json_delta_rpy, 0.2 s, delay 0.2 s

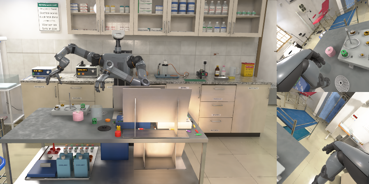R 439 -482 219, -1 0 -100, 39 -92 -1, 96, tips 17 -13 122, 29 106 123, 6 107 125, -18 107 121. L 508 1 207, 0 1 -100, -96 29 1, 45, tips 16 -16 124, 26 -78 125, 6 -78 124, -13 -40 66. Base. Camera 2264 760 656, -94 -23 -24, -24 97 2

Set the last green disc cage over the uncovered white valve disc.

{"left": {"position": {"x": 26.6, "y": 29.5, "z": 26.1}, "rotation": {"roll": -0.2, "pitch": -0.3, "yaw": 0.7}, "grip": 0.51, "index": {"index_x": 0.0, "index_y": -1.5, "index_z": 0.0}}}
